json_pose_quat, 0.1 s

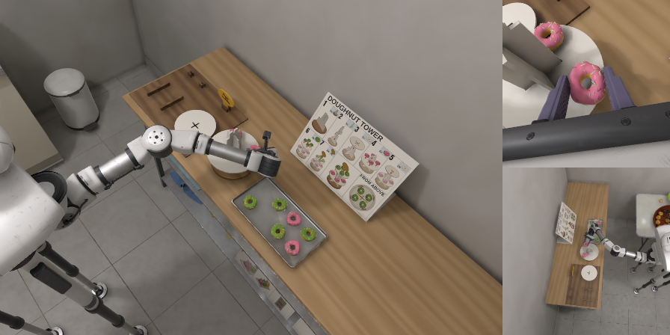R 872 -266 129, 48 59 -66, 77 -63 0, 44. Base. Camera 200 -716 1247, 45 31 -84, 63 -77 6
{"arm": {"position": [0.872, -0.266, 0.129], "rotation": [0.179, -0.823, -0.389, -0.374], "gripper": 0.044}, "base": [0.000, 0.000, 0.000]}

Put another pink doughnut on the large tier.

{"arm": {"position": [0.881, -0.249, 0.124], "rotation": [0.206, -0.792, -0.448, -0.359], "gripper": 0.047}}
